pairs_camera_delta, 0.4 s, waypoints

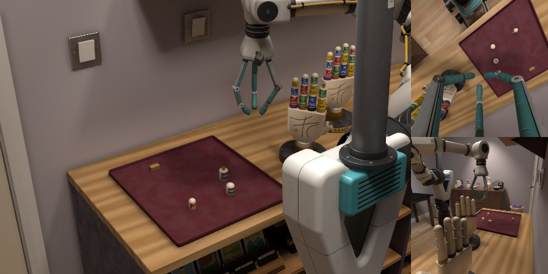R 129 -74 1466, 1 87 50, -86 -25 45, 27, tips 0 -20 199, 17 10 199, -17 10 199. Base. Camera 873, -1 -87 -49

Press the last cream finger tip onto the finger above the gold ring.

position x=-82 y=+96 z=-34 rotation rx=-0.8 ry=-24.6 rz=-13.8 grip=-1 thumb thumb_x=+0 thumb_y=+0 thumb_z=+0 index index_x=+0 index_y=+0 index_z=+0 middle middle_x=+0 middle_y=+0 middle_z=+0
